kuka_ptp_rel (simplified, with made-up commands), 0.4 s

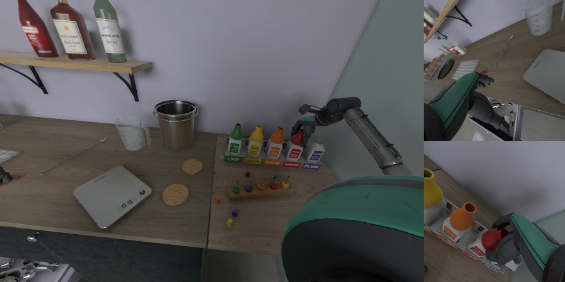R joints -30 60 64 94 58 -78 11, 334 -693 139, 0 0 -100, 80 -60 0, 45, tips 14 17 124, 24 77 125, 6 76 125, -10 40 61, -21 39 55. L joints 47 21 -15 104 22 -102 19, 572 207 153, 0 0 -100, -100 0 0, 96, tips 15 12 123, 21 -106 124, 4 -106 125, -13 -107 122, -28 -104 102. Torso joints 261. Base. Head -36 29. Camera 121 -53 474, 66 -51 -56, -58 -81 6

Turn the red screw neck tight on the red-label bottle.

R: PTP_REL {A1 1.08, A2 10.22, A3 -11.28, A4 0.36, A5 -16.14, A6 -17.53, A7 52.55}
R: GRIP(30.1)
R: SET_ring({ring_x 0.2, ring_y 0.8, ring_z -3.6})
R: SET_little({little_x -0.3, little_y 1.1, little_z -2.2})
L: PTP_REL {A1 0.08, A2 -0.03, A3 -0.03, A4 -0.13, A5 -0.01, A6 0.03, A7 -0.02}
